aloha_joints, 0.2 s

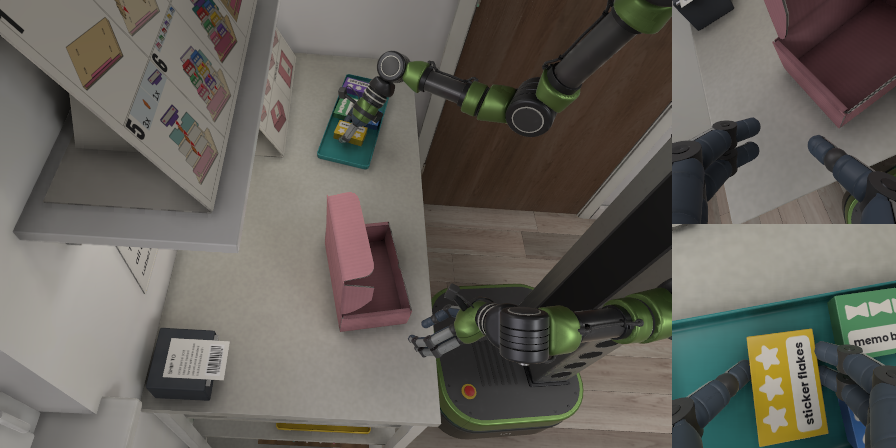R joints 35 8 81 38 -76 67, 535 -461 825, 31 -26 -91, -44 -89 11, 50, tips 0 -34 145, 12 33 146, -12 33 147. L joints 8 -17 118 38 -95 35, 451 174 915, 63 -12 -77, -54 -78 -32, 41, tips 0 29 146, 12 -28 147, -12 -29 147. Torso joints 709. Base. Camera 711 508 1823, -10 -55 -83, -99 8 7
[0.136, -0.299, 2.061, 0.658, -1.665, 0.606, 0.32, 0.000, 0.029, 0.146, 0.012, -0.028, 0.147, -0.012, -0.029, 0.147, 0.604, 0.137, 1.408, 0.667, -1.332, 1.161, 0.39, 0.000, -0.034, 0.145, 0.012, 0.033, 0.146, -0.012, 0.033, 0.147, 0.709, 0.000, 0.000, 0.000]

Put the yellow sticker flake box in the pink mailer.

[0.136, -0.300, 2.061, 0.658, -1.665, 0.605, 0.32, 0.000, 0.029, 0.146, 0.012, -0.028, 0.147, -0.012, -0.029, 0.147, 0.604, 0.135, 1.418, 0.666, -1.338, 1.166, 0.28, 0.000, -0.024, 0.144, 0.012, 0.025, 0.145, -0.012, 0.025, 0.145, 0.709, 0.000, 0.000, 0.000]
